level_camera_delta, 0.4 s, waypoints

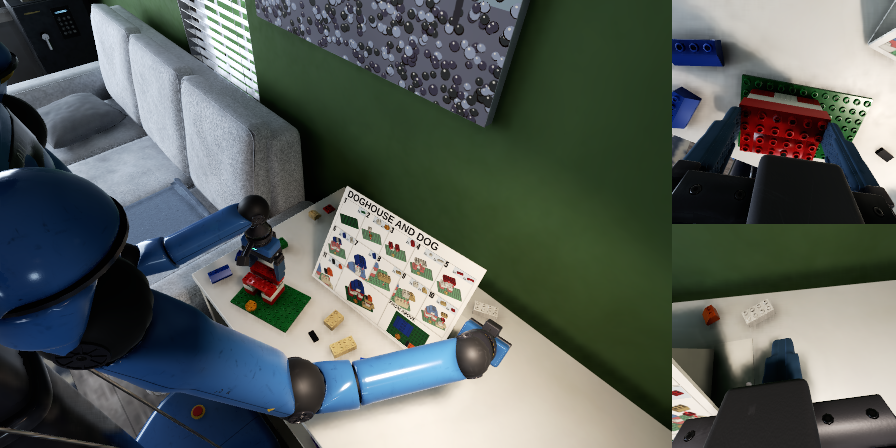R 357 842 464, 52 64 56, 73 0 -68, 0. L -199 891 692, 0 100 0, 86 0 -50, 89. Base. Camera 978, 0 72 70, 100 0 0

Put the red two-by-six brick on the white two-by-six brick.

R500500500500500500501 L498502495500500500490 B500500500
